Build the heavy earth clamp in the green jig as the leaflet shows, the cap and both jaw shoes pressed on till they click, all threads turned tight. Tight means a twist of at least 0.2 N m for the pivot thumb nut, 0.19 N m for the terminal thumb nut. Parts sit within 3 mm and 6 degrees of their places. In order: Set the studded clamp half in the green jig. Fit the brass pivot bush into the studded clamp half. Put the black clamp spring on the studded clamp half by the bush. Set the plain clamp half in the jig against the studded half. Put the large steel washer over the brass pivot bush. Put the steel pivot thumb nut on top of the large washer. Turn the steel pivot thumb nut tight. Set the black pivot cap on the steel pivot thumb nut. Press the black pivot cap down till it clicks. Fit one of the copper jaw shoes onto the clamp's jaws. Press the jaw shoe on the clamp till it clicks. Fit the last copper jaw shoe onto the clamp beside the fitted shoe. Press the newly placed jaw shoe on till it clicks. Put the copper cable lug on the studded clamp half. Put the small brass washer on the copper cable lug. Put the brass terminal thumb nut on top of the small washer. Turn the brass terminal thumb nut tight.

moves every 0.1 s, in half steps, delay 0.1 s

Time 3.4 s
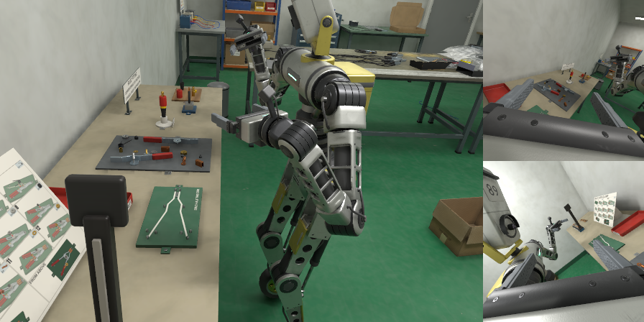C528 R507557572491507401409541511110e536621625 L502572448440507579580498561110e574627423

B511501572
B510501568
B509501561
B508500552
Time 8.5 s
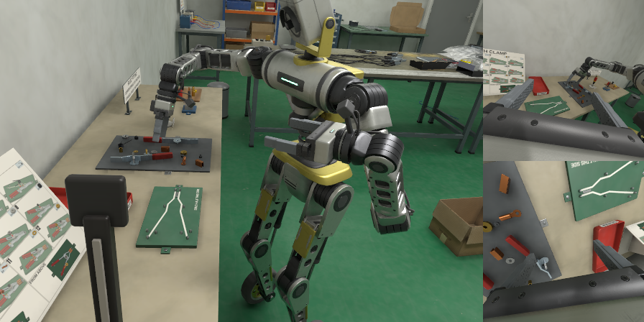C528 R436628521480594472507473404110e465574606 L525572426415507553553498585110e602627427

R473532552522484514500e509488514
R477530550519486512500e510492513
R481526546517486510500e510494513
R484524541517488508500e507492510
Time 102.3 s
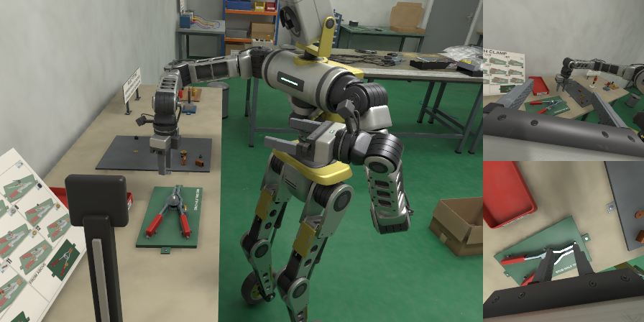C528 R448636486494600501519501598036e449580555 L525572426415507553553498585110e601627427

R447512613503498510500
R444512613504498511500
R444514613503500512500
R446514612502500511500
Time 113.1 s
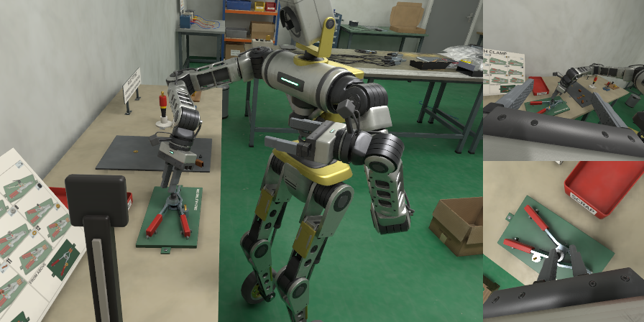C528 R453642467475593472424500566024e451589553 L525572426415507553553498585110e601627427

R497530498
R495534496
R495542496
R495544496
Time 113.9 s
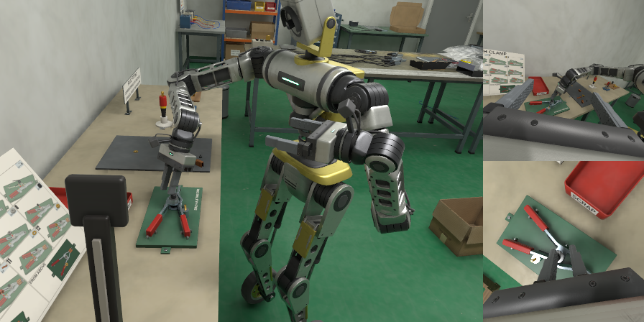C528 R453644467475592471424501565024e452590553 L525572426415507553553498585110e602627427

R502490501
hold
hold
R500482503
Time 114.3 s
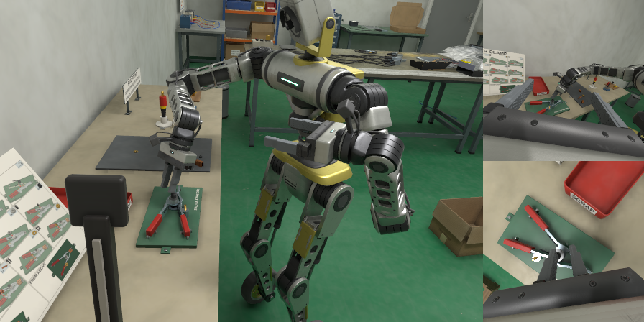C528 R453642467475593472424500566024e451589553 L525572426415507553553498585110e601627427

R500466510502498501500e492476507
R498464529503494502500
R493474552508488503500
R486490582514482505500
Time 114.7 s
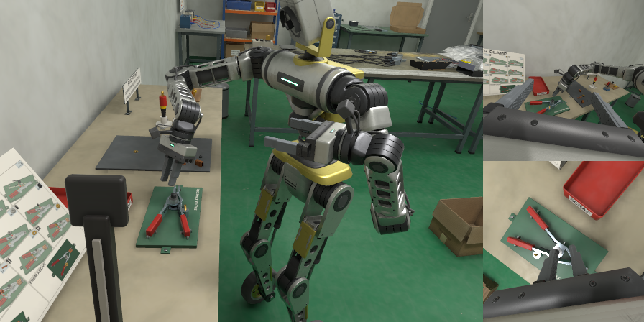C528 R453636471475593473422497563024e450584558 L525572426415507553553498585110e601627427

R480506606517476508500
R479514617518474509500
R477516620520474507500
R477516620520474507500
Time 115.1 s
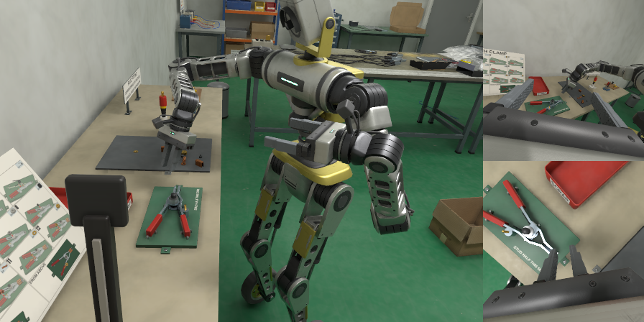C528 R449637495473594480413485547024e452580580 L525572426415507553553498585110e601627427

R478516619520472507500
R476516618519472504500
R476516618519472504500
R478516619519472504500
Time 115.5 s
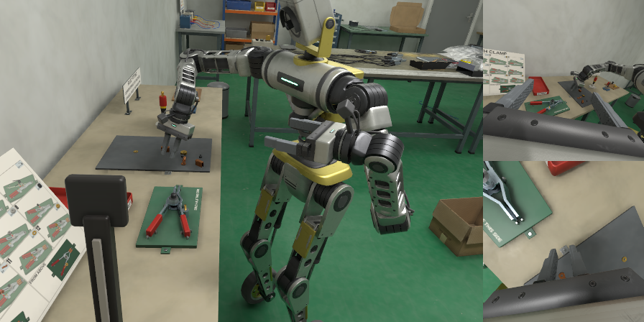C528 R443640521472595488406476525024e461576602 L525572426415507553553498585110e601627427

R478516616519474504500
R479514607519476504500
R480512596518478503500
R485510579514482501500
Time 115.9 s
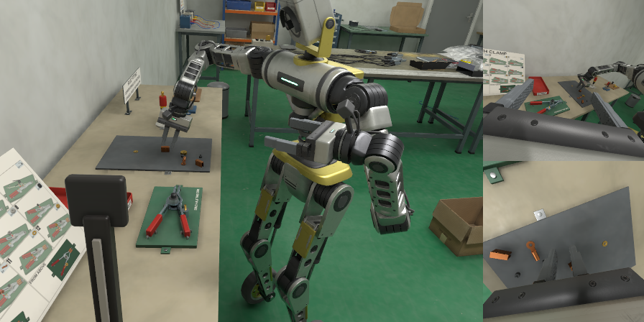C528 R439644545470595495405470503024e474570616 L525572426415507553553498585110e601627427

R489508562512486501500
R491506541507490500500
R495504526504494501500
R498500513
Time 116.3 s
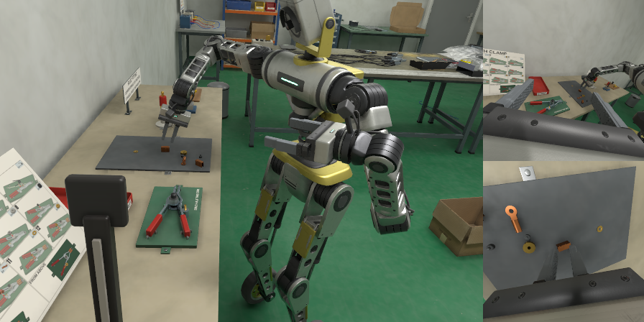C528 R436645557470595499405470491024e479568621 L525572426415507553553498585110e601627427

hold
hold
hold
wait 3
R500502500500500500520
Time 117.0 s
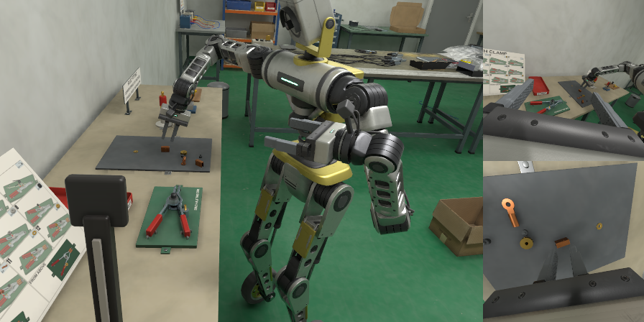C528 R436645558469595500405470491024e479568621 L525572426415507553553498585110e601627427

hold
R500500500
hold
R497504500499498494500
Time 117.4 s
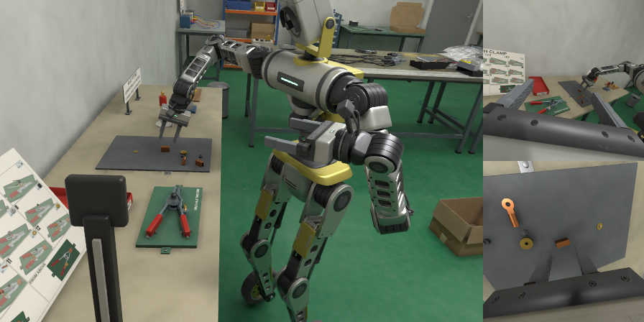C528 R436645558469595500405470491044e479568621 L525572426415507553553498585110e601627427

R494510501501498486500
R493518500501500476500
R491524498501500466500
R491524498501500466500
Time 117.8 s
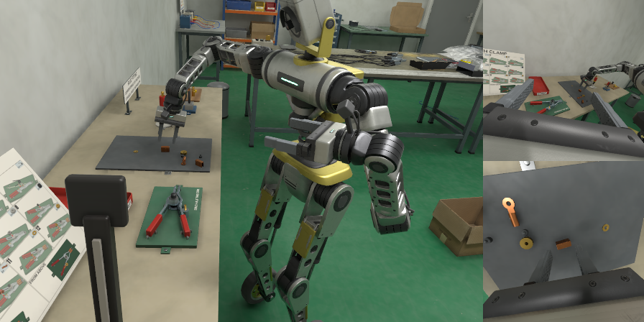C528 R434649558487599500401487490044e475570617 L525572426415507553553498585110e601627427

R493526500499500474500
R497524500499500484500
R499518502
R499510502
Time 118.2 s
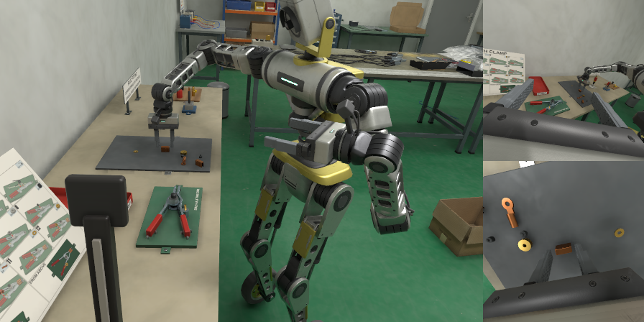C528 R433654558500600500401500490044e471572614 L525572426415507553553498585110e601627427

hold
hold
hold
R500500500500500500460
R500500500500500500460
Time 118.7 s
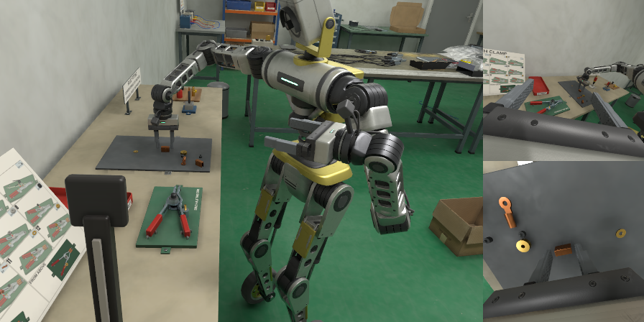C528 R433654558500600500401500490037e471572614 L525572426415507553553498585110e601627427

R500500500500500500463
hold
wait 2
R501478498501500506500
R501456498500498513500
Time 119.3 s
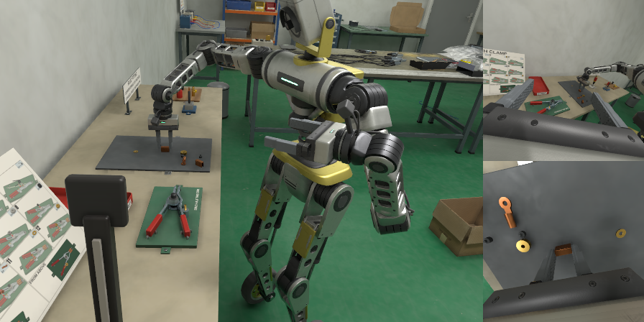C528 R433653558498600500401498490031e472572614 L525572426415507553553498585110e601627427

R505434494499496522500
R510424483498490526500
R517440460499478524500
R524464435502464521500
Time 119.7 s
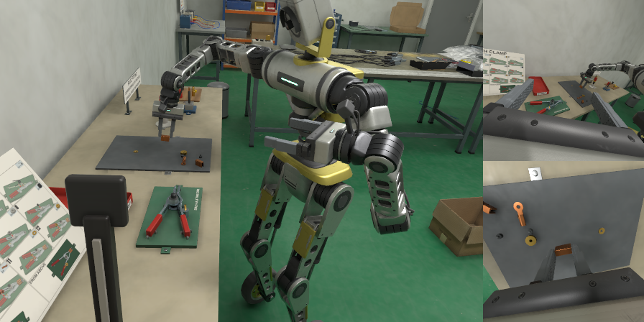C528 R436638554481598498404481481031e476568619 L525572426415507553553498585110e601627427

R531484409503448520500e460510470
R538496391504436515500e444514448
R539500382506430509500
R540504380506430505500
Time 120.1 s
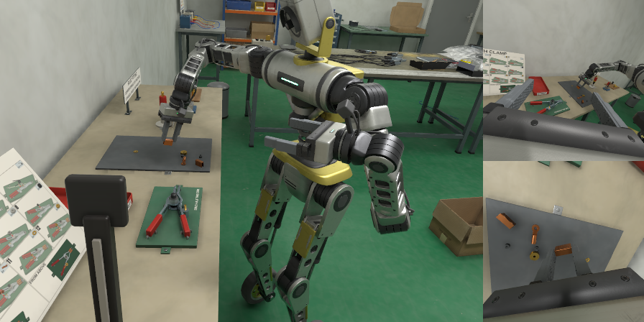C528 R444636531472596490425472440031e465572608 L525572426415507553553498585110e601627427

R540502380510432500500
R539502382514434495500
R536500382517434490500e445506373
R535500384520436487500e457498365
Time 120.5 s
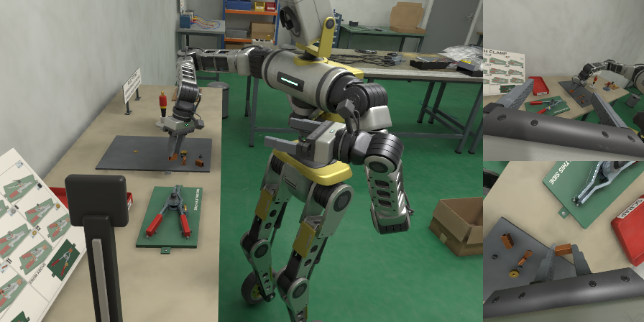C528 R452637505481597488464482409031e452575583 L525572426415507553553498585110e601627427

R531504393520440483500
R527514408519448482500
R519526432512462484500
R513536457508474489500
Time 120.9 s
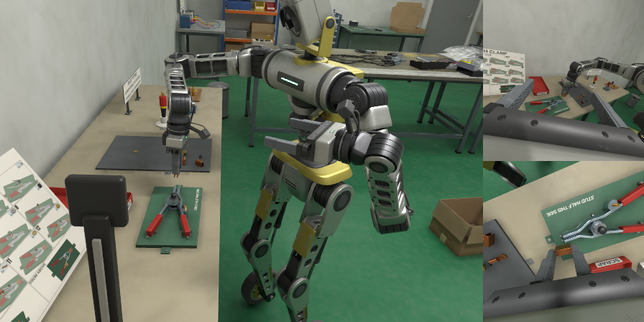C528 R458639486495600497497496400031e448576562 L525572426415507553553498585110e602627427

R507534480505488494500
R502526494502496497500
R499514502
hold
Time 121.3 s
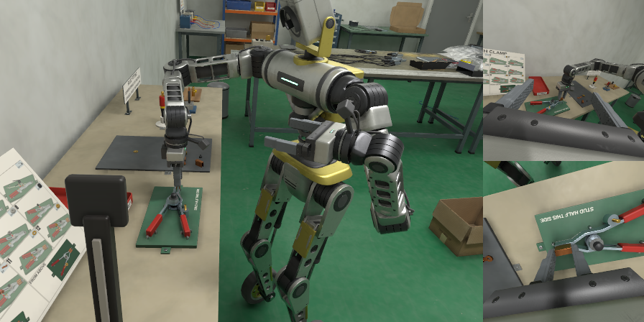C528 R459645482500600500506500400031e449579553 L525572426415507553553498585110e602627427

R500500500
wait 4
R500502500
R500506500500502500500
R500510500
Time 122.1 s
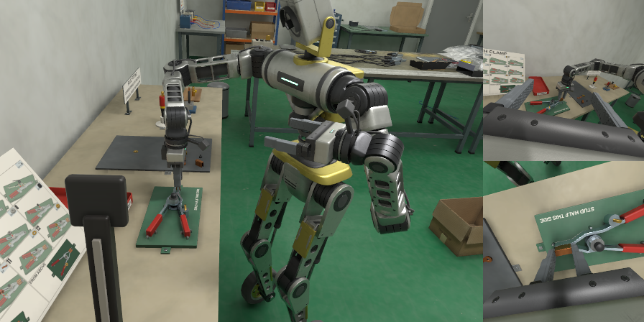C528 R459646482500600500506500400031e449579553 L525572426415507553553498585110e601627427

R500510500
R500510500
R500510500
R500512500
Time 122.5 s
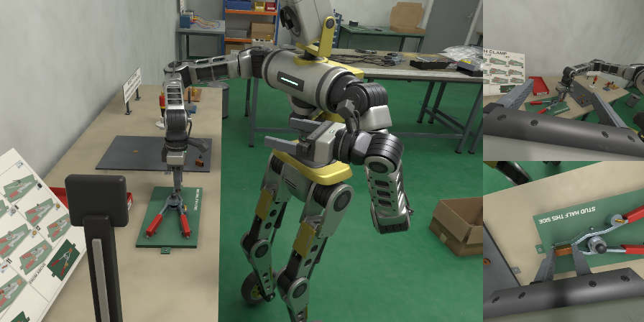C528 R459648482500600500505500400031e449581553 L525572426415507553553498585110e601627427

R500512500
R500512500
R500510500
R500510500
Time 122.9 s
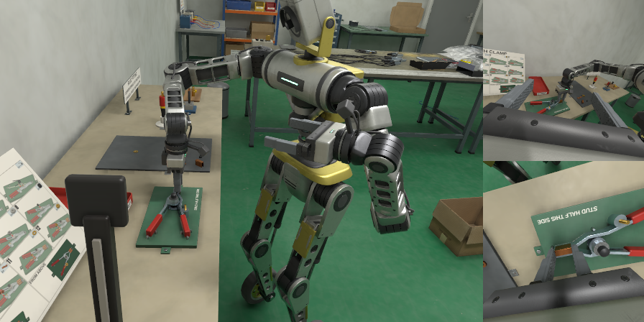C528 R459651482500600500505500400031e450582553 L525572426415507553553498585110e602627427

hold
R500502500
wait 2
R500502500500500500510
R500502500500500500508
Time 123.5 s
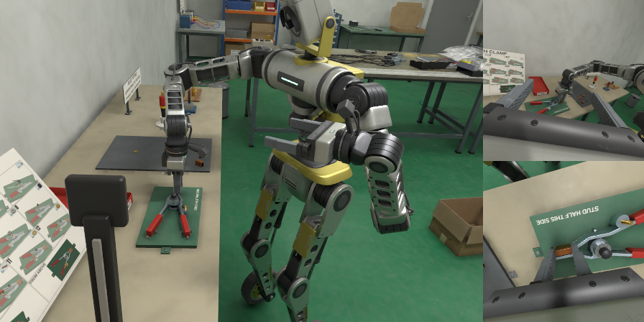C528 R459652482500600500505500400031e450582553 L525572426415507553553498585110e602627427

hold
hold
R499496502
R499486504
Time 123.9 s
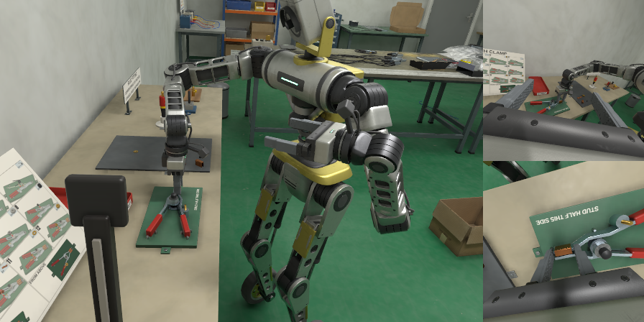C528 R459652482500600500505500400039e450582553 L525572426415507553553498585110e602627427

R500482513
R500488527
R499498532
R500506523
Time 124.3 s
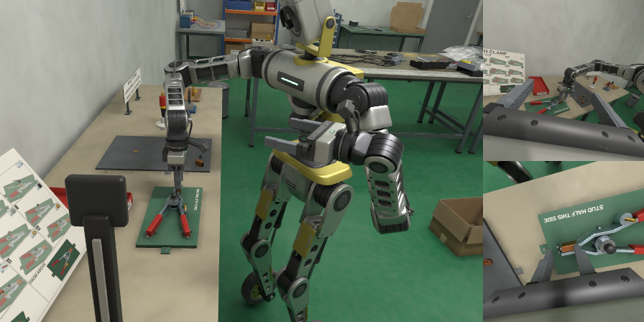C528 R459649487500600500505500400039e449581558 L525572426415507553553498585110e601627427

R502512511
R500518503
R499522502
R499528502
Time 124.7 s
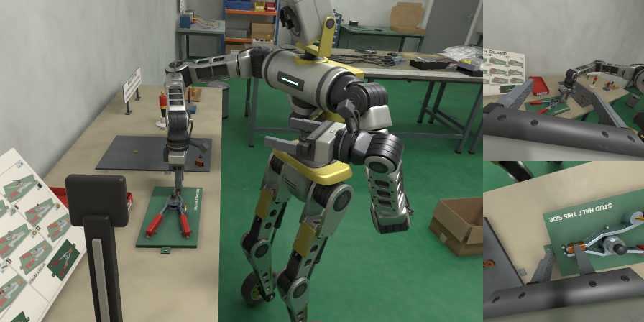C528 R459651489500600499505499400039e449582559 L525572426415507553553498585110e601627427

R499530502503500500500
R499530502
R499520502
R499502502
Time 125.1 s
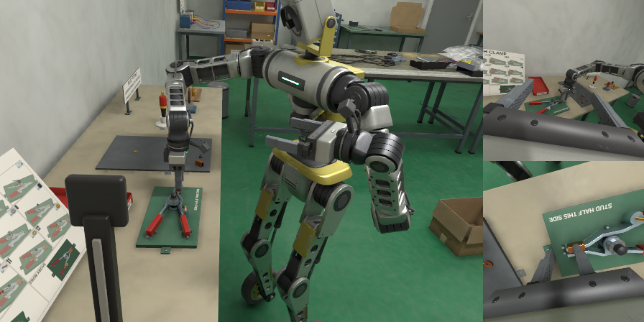C528 R459651489499600498505498400038e449582560 L525572426415507553553498585110e602627427

R500490500
R500490500
hold
R500498500
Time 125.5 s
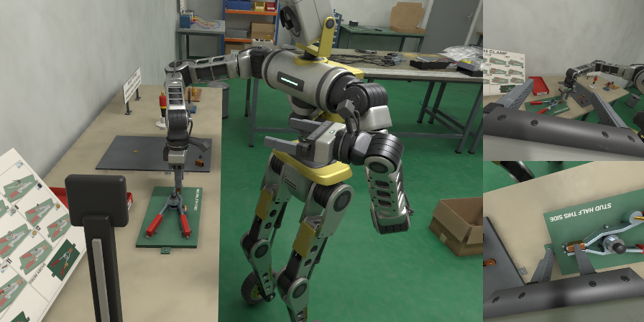C528 R459650489500600500505500400039e449581559 L525572426415507553553498585110e601627427

hold
R500488500
R500468500
R500450503500506500500
R503440512500520500500
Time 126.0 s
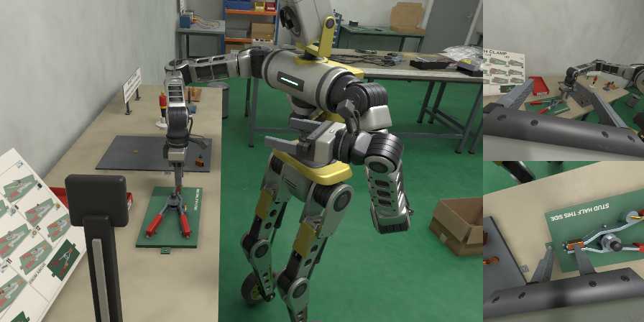C528 R459647489500600500505500400039e449580559 L525572426415507553553498585110e601627427

R505446526500540500500
R510468540500560500500
R514490551500576500500
R513506555500584500500e507500550
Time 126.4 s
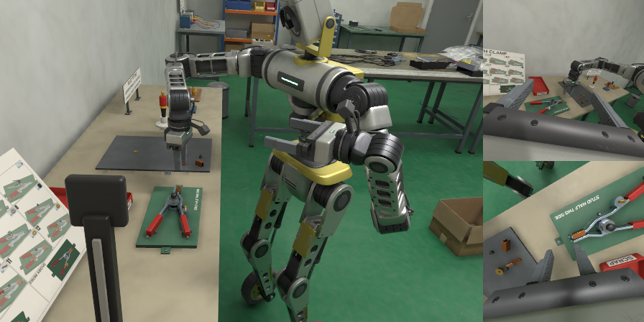C528 R461636496500600500470500405039e449576568 L525572426415507553553498585110e601627427

R514514558500586500500e509500557
R514516558500586500500
R514516558500586500500
R515516556500588500500
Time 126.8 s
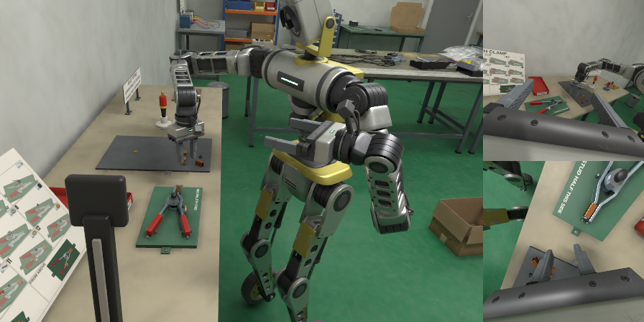C528 R463638507499600500423499436039e451576578 L525572426415507553553498585110e601627427

R515516556500588500500
R514516558500586500500
R513516555500584500500
R513514552500578500500
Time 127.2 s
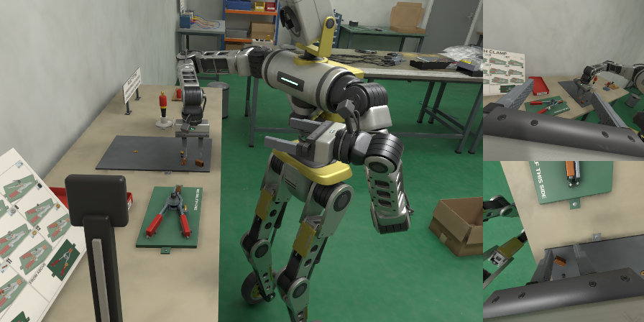C528 R466642521499600499400499505039e457578594 L525572426415507553553498585110e601627427

R511512546500570500500
R509510537500556500500
R507508528500542500500
R504506518500528500500
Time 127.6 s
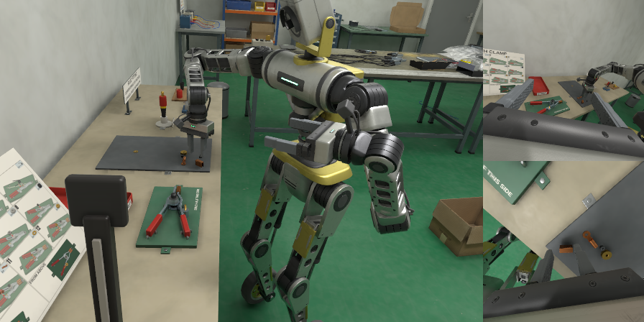C528 R469644530499600499412499547039e461577601 L525572426415507553553498585110e601627427

R503504510500516500500
hold
hold
R500500500
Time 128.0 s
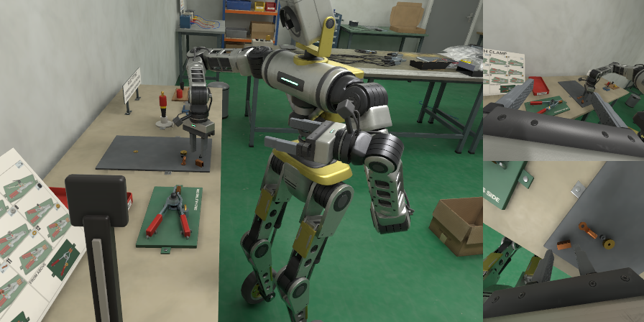C528 R469645532499600499420499559039e463577603 L525572426415507553553498585110e601627427

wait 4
R500508500501502498505
R502518501
R500526503501500498500
R500530503e496502495
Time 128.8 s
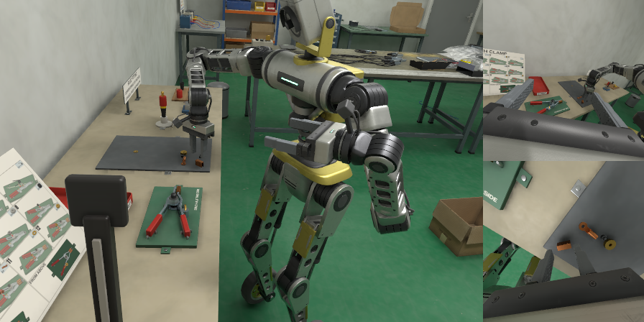C528 R469648532500600500420500560039e462578603 L525572426415507553553498585110e601627427

R500526500
R500520500
R502516501
R500510500
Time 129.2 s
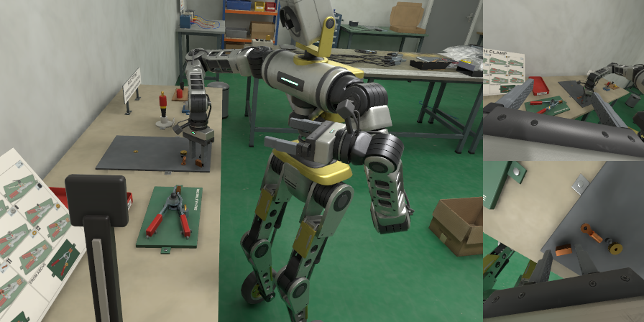C528 R469653533500600500420500560044e462579602 L525572426415507553553498585110e601627427

hold
hold
hold
R500500500500500500460
R500500500500500500460
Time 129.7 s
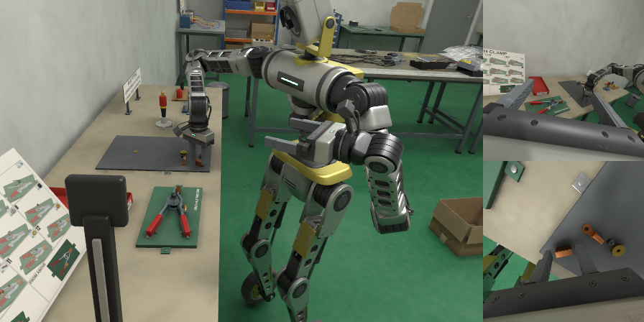C528 R469654533500600500420500560044e462579602 L525572426415507553553498585110e601627427

R500500500500500500469
hold
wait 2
R500478500
R498454499
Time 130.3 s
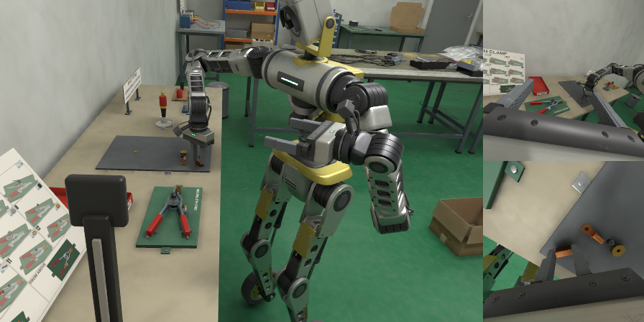C528 R469654533500600500420500560031e462579602 L525572426415507553553498585110e601627427

R496428492496504505500
R494418481493510510500
R490440460486520515500
R484470438481532518500
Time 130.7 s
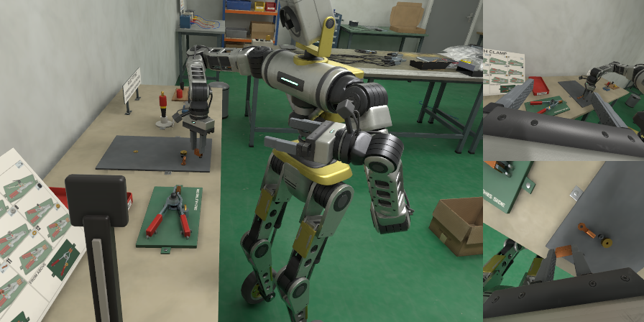C528 R468638530495600496423498564031e461575602 L525572426415507553553498585110e601627427

R476490409475546516500
R470500384473558510500
R464502375482562497500e456526386
R463502379494560485500e463520377
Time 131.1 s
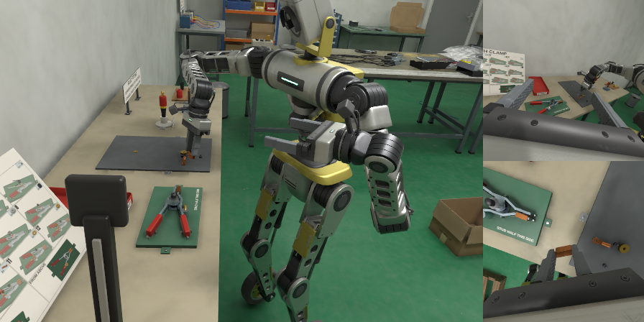C528 R464636512482597484447504585031e455579590 L525572426415507553553498585110e601627427

R466506392505552476500e476518376
R471512408513544472500e488514380
R479524432515532476500
R489538459514520485500
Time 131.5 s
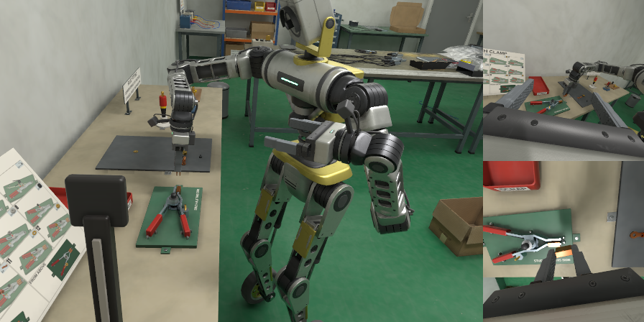C528 R456638486495600494488505599031e450584559 L525572426415507553553498585110e602627427

R495538484508510493500
R497528498
R499514502500500500500
hold
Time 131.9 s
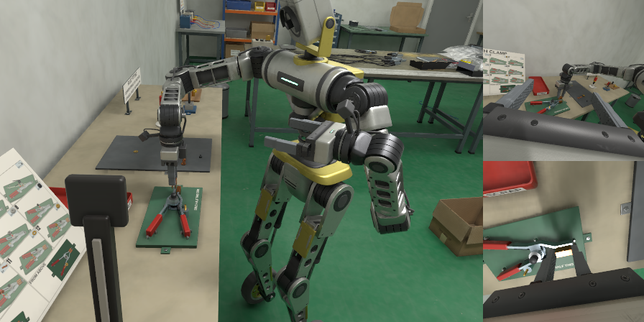C528 R455645482500600500495500600031e451587555 L525572426415507553553498585110e602627427

R500500500
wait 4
R500502500
R500506500
R500510500
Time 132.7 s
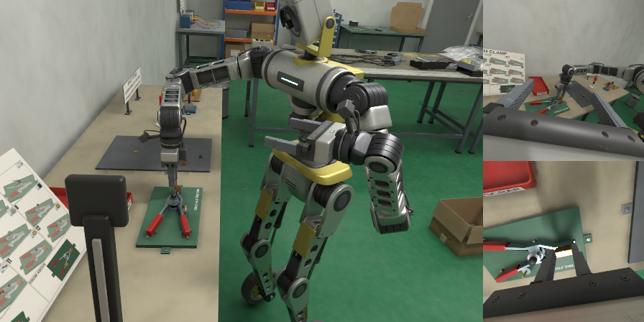C528 R455646482500600500495500600031e451587555 L525572426415507553553498585110e601627427

R500510500
R500510500
R500512500
R502512501
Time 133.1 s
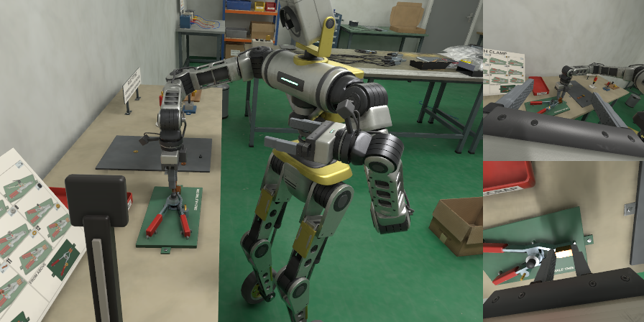C528 R455648482500600500495500600031e451588554 L525572426415507553553498585110e601627427

R502512501
R499512502
R500510500
R500510500
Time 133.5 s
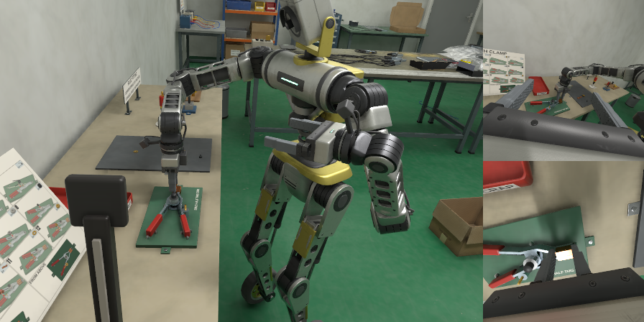C528 R455651483500600500495500600031e451589554 L525572426415507553553498585110e601627427

hold
hold
R500500500
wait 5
R500500500501500498510
R500500500501500498509
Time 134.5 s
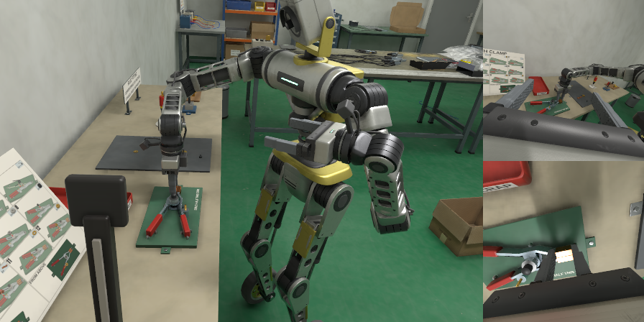C528 R455652483500600500495500600031e452589554 L525572426415507553553498585110e601627427

hold
hold
R500496500
R499490502
